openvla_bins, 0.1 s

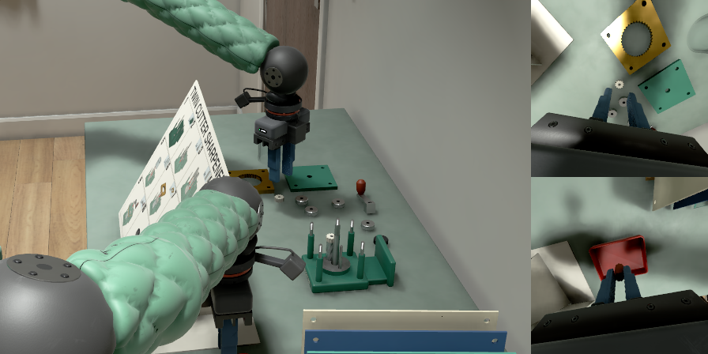R -51 226 1186, -2 88 47, 18 46 -87, 16. L 30 -10 1701, -2 88 47, 65 -34 68, 28. Camera 845, 2 -89 -46

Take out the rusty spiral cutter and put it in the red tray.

128 134 131 128 128 128 21 128 128 128 128 128 128 65
